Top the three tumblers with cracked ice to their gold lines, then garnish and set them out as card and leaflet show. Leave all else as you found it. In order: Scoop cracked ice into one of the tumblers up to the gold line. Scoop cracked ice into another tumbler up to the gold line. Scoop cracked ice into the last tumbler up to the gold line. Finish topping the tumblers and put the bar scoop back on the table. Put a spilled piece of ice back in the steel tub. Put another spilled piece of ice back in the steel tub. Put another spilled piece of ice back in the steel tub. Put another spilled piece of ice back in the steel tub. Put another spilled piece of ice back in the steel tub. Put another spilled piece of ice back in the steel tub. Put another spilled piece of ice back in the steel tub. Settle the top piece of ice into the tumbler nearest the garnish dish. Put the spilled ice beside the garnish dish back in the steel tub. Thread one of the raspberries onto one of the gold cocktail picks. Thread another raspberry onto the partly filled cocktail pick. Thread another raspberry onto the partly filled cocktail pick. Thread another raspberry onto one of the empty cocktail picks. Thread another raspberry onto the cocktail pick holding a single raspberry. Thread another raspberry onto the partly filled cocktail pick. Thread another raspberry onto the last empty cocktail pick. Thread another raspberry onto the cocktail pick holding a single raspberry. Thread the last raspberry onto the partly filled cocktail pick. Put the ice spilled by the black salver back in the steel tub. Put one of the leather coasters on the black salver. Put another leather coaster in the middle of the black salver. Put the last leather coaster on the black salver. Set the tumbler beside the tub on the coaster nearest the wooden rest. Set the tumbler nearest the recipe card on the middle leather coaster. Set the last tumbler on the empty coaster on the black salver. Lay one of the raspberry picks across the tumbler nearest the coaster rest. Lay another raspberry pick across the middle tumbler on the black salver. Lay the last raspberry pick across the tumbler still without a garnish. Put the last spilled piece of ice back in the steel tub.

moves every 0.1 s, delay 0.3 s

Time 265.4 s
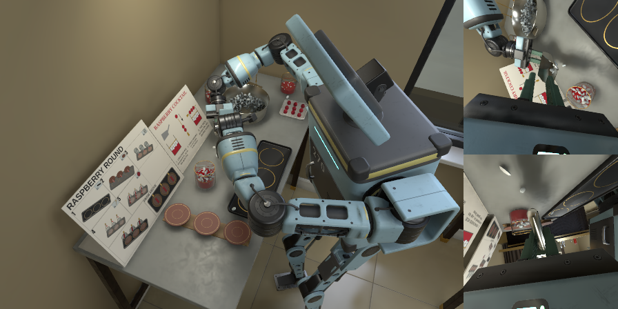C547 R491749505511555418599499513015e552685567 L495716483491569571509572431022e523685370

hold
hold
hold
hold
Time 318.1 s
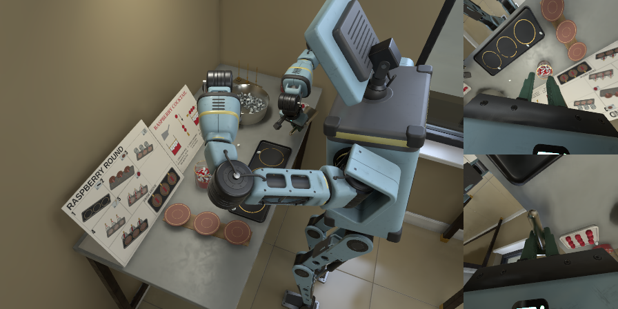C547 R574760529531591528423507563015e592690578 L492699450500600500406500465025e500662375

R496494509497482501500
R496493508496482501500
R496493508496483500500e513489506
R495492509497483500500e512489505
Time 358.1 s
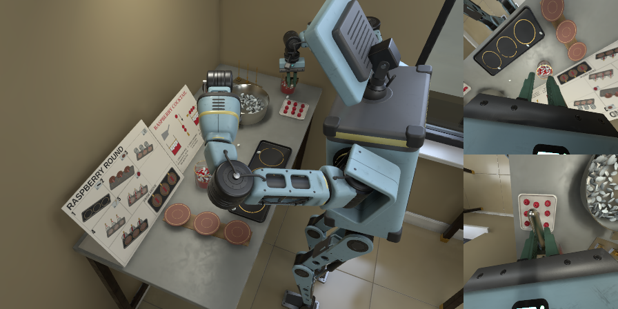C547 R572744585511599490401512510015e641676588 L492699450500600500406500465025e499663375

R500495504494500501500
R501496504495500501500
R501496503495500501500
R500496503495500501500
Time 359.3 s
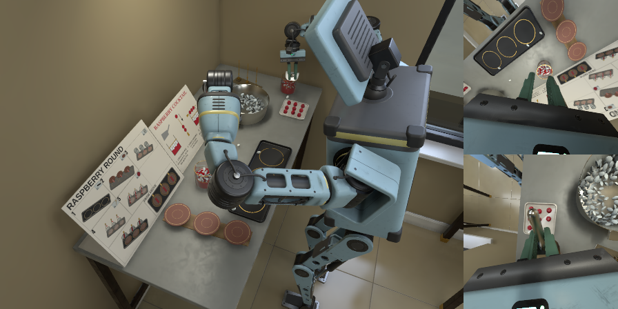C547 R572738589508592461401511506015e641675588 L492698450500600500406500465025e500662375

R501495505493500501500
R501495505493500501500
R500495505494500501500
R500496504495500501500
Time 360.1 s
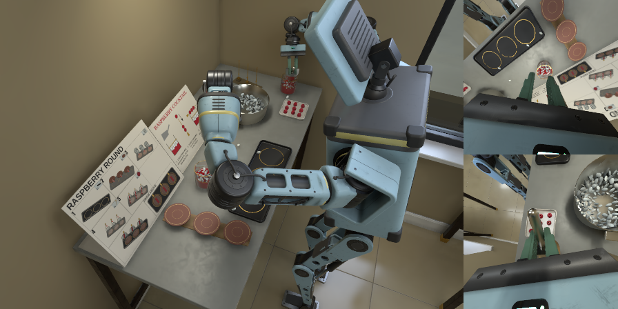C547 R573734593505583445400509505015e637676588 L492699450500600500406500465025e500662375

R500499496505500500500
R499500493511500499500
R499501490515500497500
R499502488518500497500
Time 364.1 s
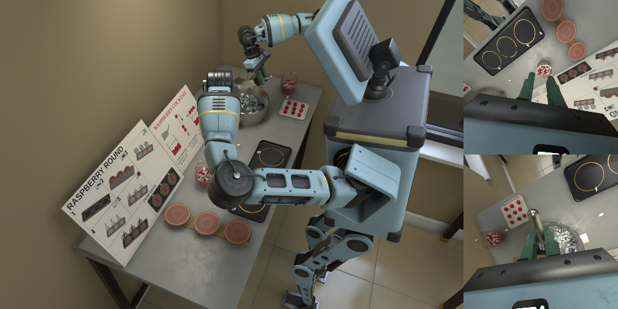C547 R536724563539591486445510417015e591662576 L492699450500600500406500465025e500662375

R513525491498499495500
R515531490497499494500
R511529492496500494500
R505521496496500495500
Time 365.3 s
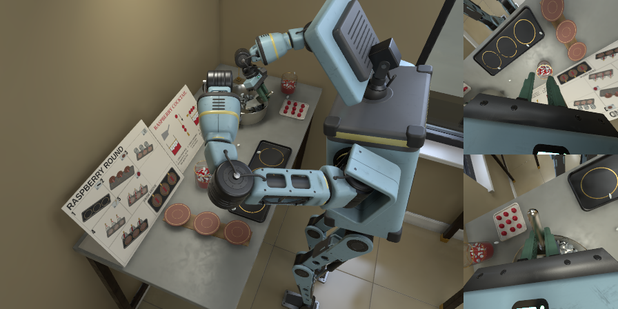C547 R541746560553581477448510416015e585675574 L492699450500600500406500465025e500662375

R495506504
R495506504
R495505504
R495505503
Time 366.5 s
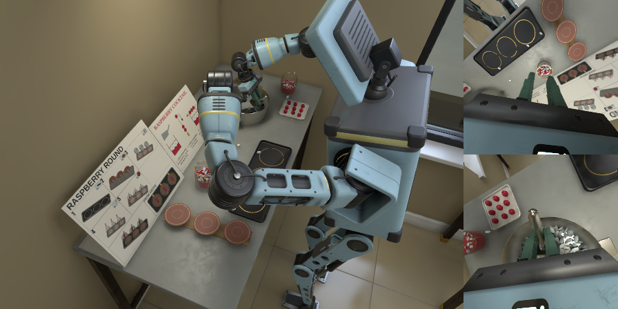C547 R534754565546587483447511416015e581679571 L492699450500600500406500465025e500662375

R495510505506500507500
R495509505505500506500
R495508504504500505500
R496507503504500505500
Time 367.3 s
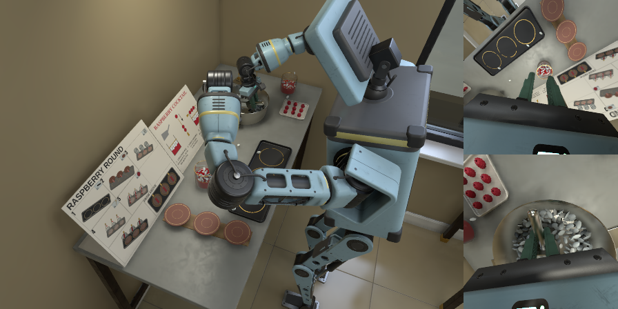C547 R530762569525597499444514418015e586678575 L492699450500600500406500465025e500662375

R499501501503500503500
R501496499503500503500
R502491499503500504500
R503489498504500506500
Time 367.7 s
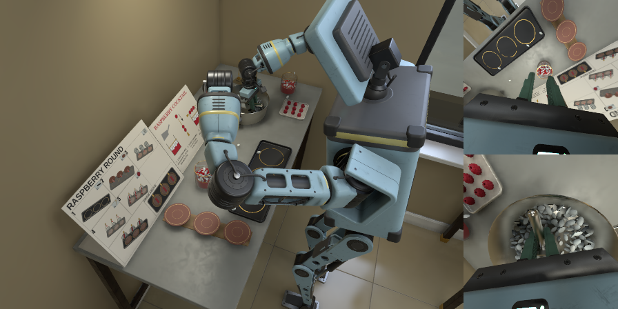C547 R528765570519598504443514419015e587677576 L492699450500600500406500465025e500662375

R504489498506501508500
R505490497508501509500
R505491497509500511500
R505491497510499513500e519495508
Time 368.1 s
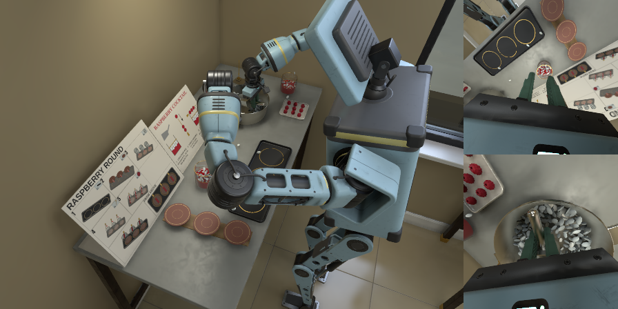C547 R529761569511599509442514420015e591674578 L492698450500600500406500465025e500662375

R506489496511500514500e521500509
R507487495511500514500e520500508
R508486494511501513500
R509485495510504511500
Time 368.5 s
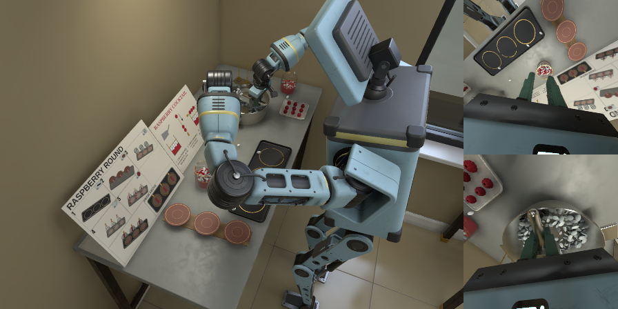C547 R531757568493597523440515422015e598670581 L492699450500600500406500465025e500662375

R508487500506509507500
R505489505503514503500
R504491509501517501500
R504492510501518500500
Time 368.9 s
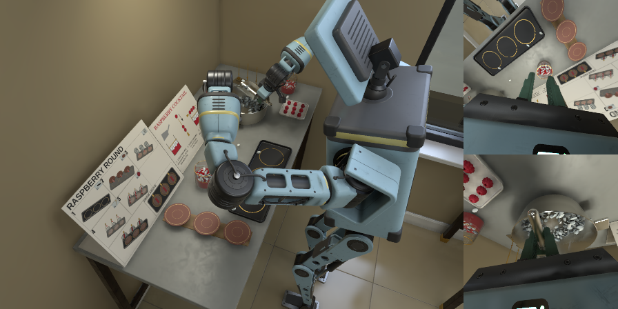C547 R535751565478590537435515426015e605669584 L492698450500600500406500465025e500662375

R505494510501518500500
R506496510500518500500
R508500510500518500500
R511503509501518500500
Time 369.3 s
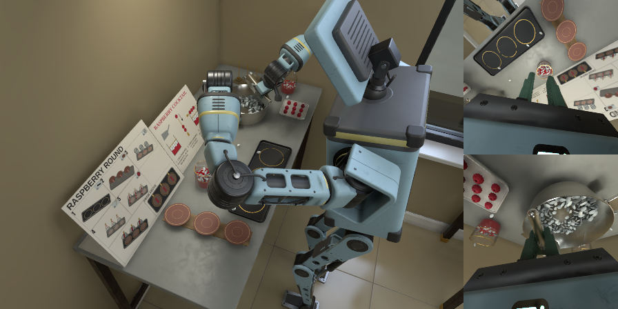C547 R537746569487589545416514447015e605668583 L492699450500600500406500465025e500662375

R512505507501518500500e497501499
R512505507500517501500e500501500
R510503505500514500500
R508502503500510500500
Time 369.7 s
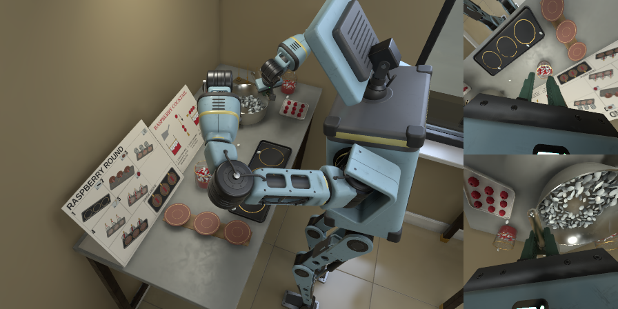C547 R541747574500588547405514473015e604669583 L492699450500600500406500465025e500662375

R504501501
hold
hold
hold
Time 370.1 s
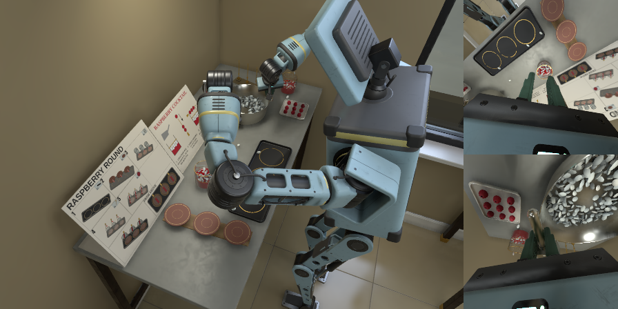C547 R545748576508589546401514491015e604670583 L492699450500600500406500465025e500662375

hold
hold
R507500501500501500500
R515500503499501500500
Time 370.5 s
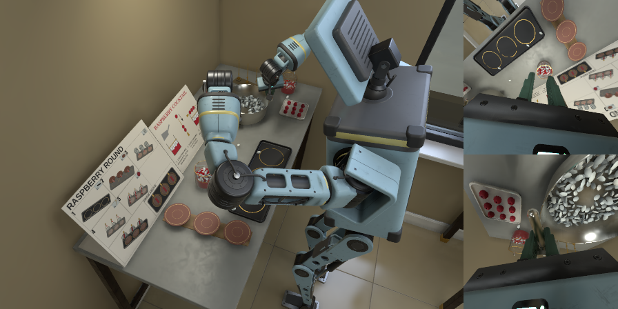C547 R545748576508589546401514491015e604670583 L492699450500600500406500465025e500662375

R526501505497500500500
R534502506496500500500
R538502507497500500500
R538502507497500500500
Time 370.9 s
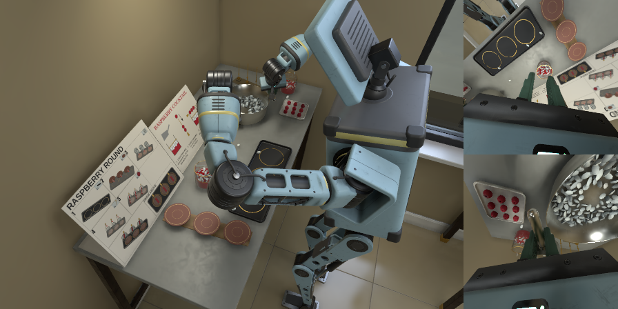C547 R550748576509589544401514491015e607670584 L492699450500600500406500465025e500662375

R538502506496500499500e549514505
R538502507496500499500e548515501
R535501507495500500500
R528500505493500500500
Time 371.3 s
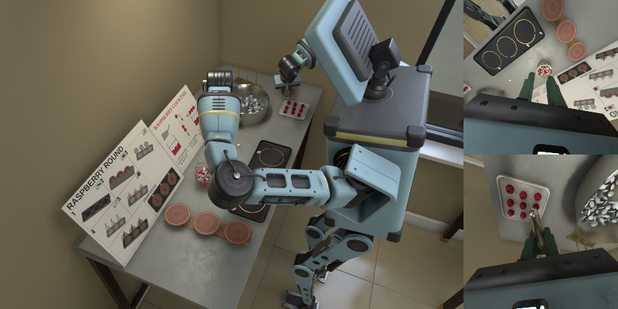C547 R566749580508592539401513490015e625673588 L492699450500600500406500465025e500662375

R516498503490500499500
R506495503487500498500
R501493503486500498500
R499493503486500498500
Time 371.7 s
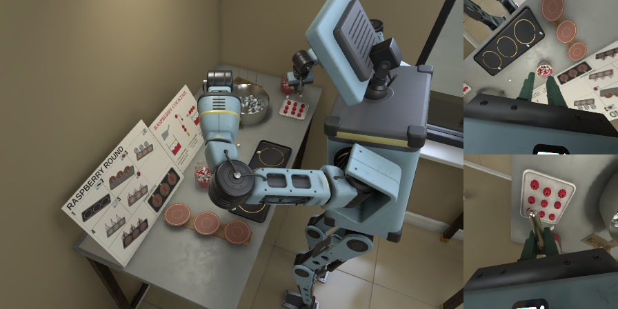C547 R580750582509595530401513489015e645679588 L492699450500600500406500465025e500662375

R499492503487500499500
R499491503488500499500
R500492503489500498500
R499493503489500499500
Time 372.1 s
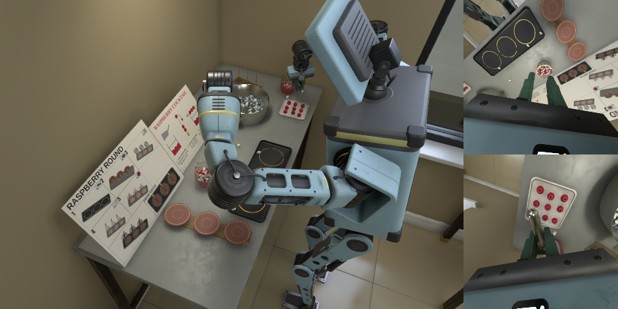C547 R581747584512599510402513486015e650679587 L492699450500600500406500465025e500662375

R499494504490500499500
R500494504491500499500
R499494503492500499500
R499495503494500499500
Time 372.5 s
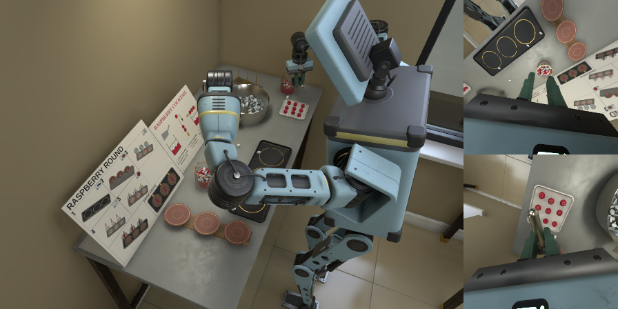C547 R581744585513599494402512484015e649678587 L492699450500600500406500465025e500662375

R500496503495500499500
R500496503495500499500
R499496503495500500500
R499496504495500500500
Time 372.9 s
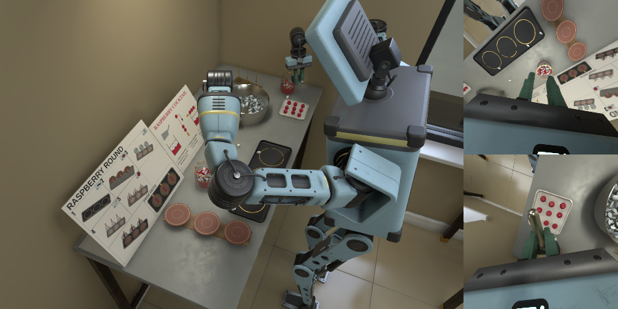C547 R580741587515597481402512483015e648678587 L492699450500600500406500465025e500662375

R500496504494500499500
R500496503494500499500
R499496503495500499500
R499495503495500499500
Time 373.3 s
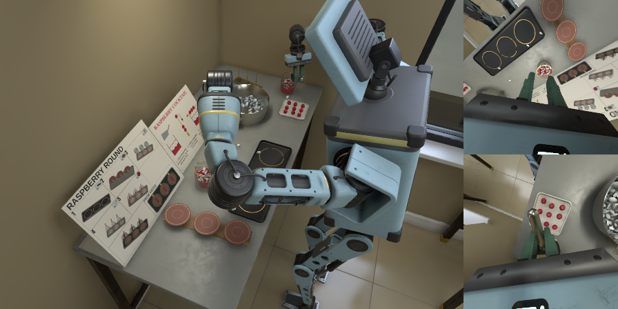C547 R580740588516595474402511482015e646678587 L492699450500600500406500465025e500662375

R500495503495500499500
R500496504495500500500
R499496504494500500500
R499495505494500499500
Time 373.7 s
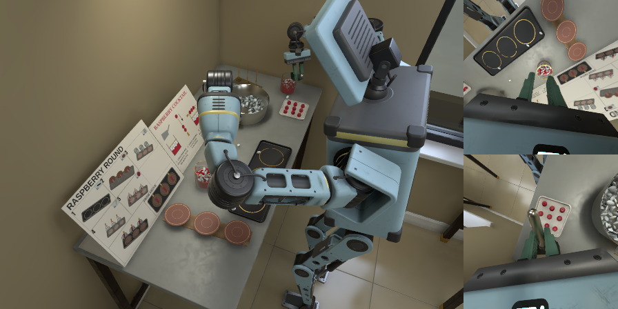C547 R580738589517592466402511481015e644677588 L492699450500600500406500465025e500662375

R499495505494500499500e491495501
R499495505494500499500
R499495505494500499500
R500496505494500499500
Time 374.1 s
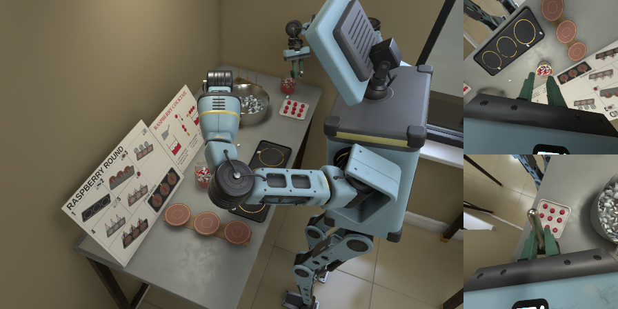C547 R580736592518588457403510480015e641677588 L492699450500600500406500465025e500662375

R500497504496500500500
R500497503497500500500
hold
R500498500
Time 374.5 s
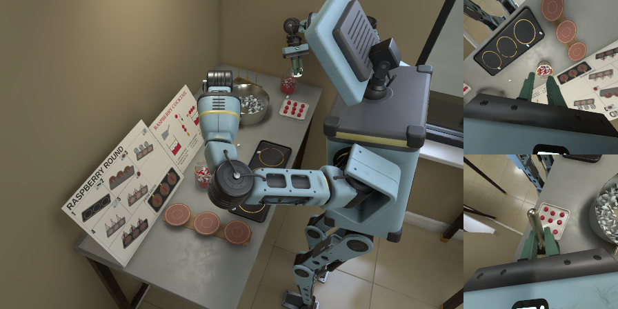C547 R580734594519584449403509479015e637676588 L492698450500600500406500465025e500662375

R500498499501499500500
R500499497504500500500
R501500493510500501500
R502500490515500502500
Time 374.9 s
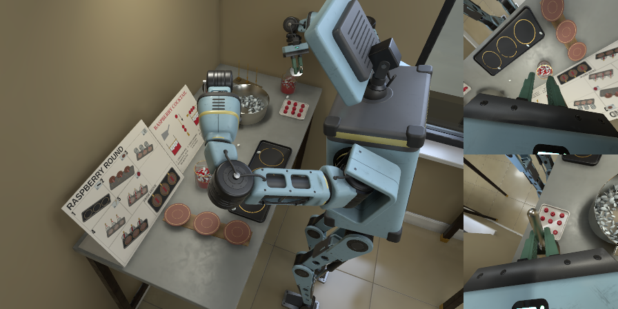C547 R580733594519583447403509479015e636676588 L492699450500600500406500465025e500662375

R502502488517500502500
R502504488517500502500
R502507489518500502500
R501510490518500503500
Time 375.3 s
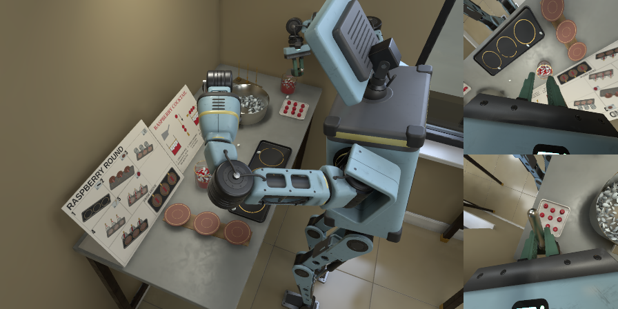C547 R580733591518591462403511480015e642675588 L492699450500600500406500465025e500662375

R501512491518500502500
R500511491518500502500
R491510491516500502500
R481509491514500502500
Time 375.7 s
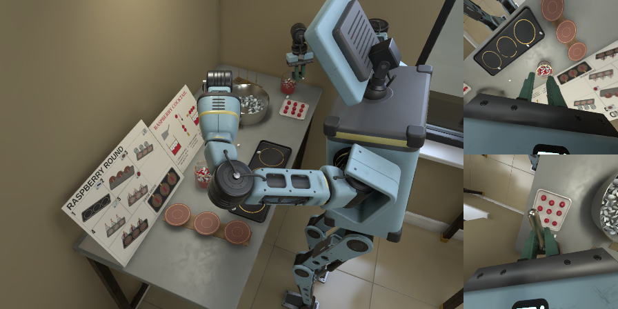C547 R580736587514598485402512483015e649677587 L492699450500600500406500465025e500662375

R470508491513500501500
R462507491511500501500e454485504
R458506491510500501500
R458505492511500502500
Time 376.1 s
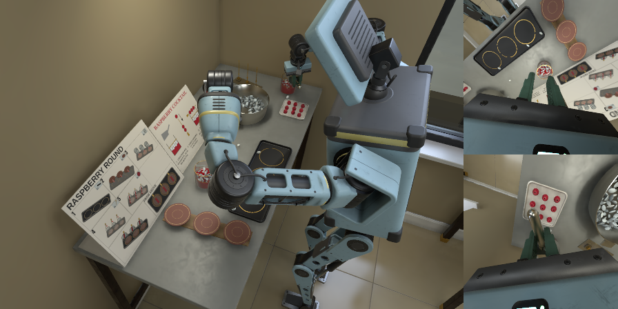C547 R575741582511599512402513486015e646677587 L492698450500600500406500465025e500662375

R460506491511500502500
R461505491510500502500
R469504493508500501500
R479503495505500501500
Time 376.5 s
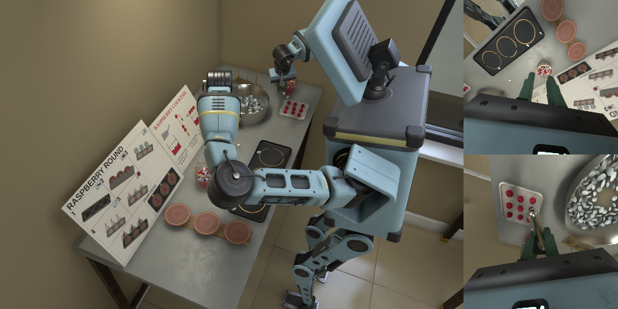C547 R559744578510596526402513488015e624671588 L492699450500600500406500465025e499663375

R490501498503500501500
hold
hold
hold
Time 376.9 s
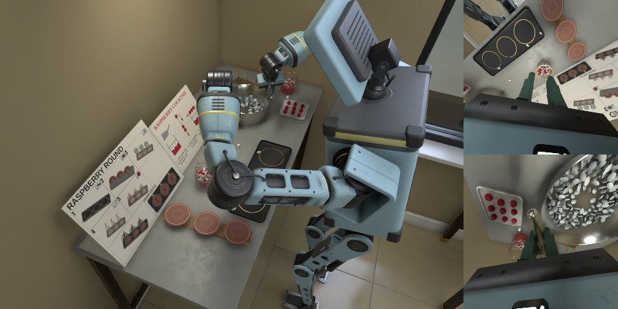C547 R544746575508592537401513490015e607670584 L492699450500600500406500465025e499663375

hold
hold
hold
hold
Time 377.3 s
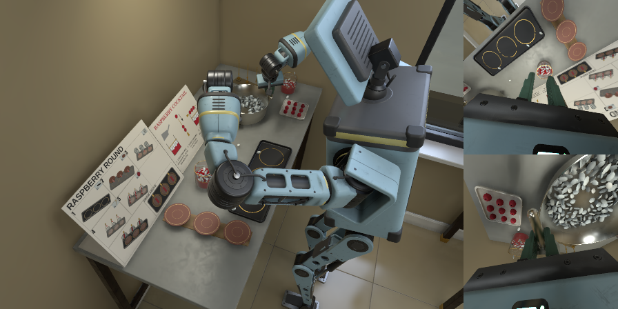C547 R544746575508592538401513490015e606670584 L492699450500600500406500465025e499663375

hold
hold
hold
hold
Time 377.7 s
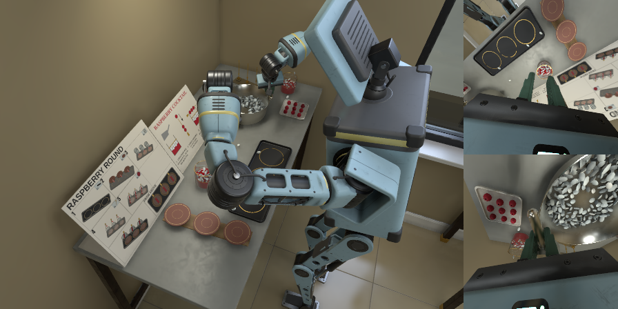C547 R544746575508592538401513490015e606670584 L492699450500600500406500465025e499663375

R503500495
R506500489
R510499481
R513499475
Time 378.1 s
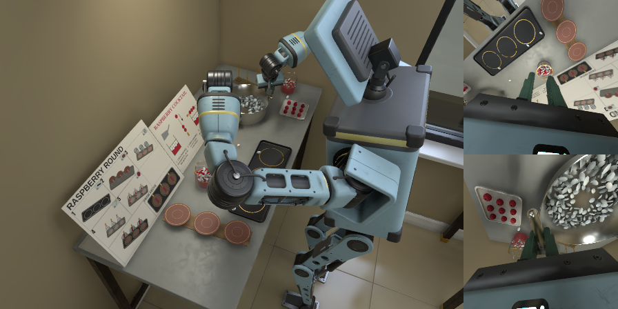C547 R545746575508592538401513490015e606670584 L492699450500600500406500465025e499663375

R514500472e496496498
R514500472
R511500479
R508500487
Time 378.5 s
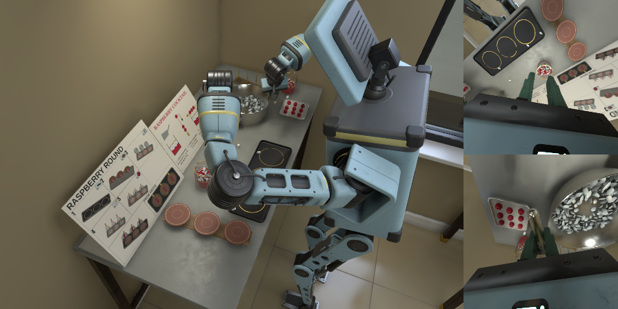C547 R549746565508592538401512490015e607670584 L492699450500600500406500465025e499663375

R504500494
R501500498
hold
hold
